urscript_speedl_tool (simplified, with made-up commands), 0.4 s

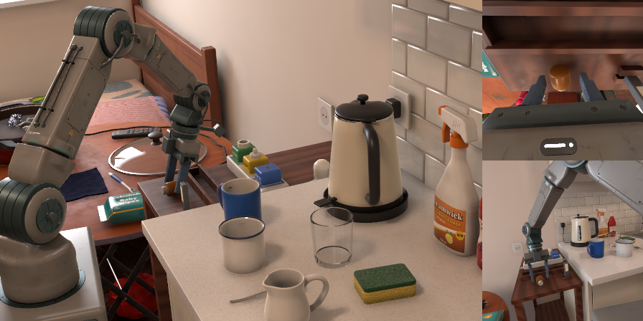R -222 802 1769, -28 95 -13, 44 0 -90, 57. Camera 814, -3 39 92, 100 7 0

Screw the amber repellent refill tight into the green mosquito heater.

speedl(in_tool([0.004, -0.001, 0.008, -0.01, -0.87, 0.00]), a=5)
rq_move(122)
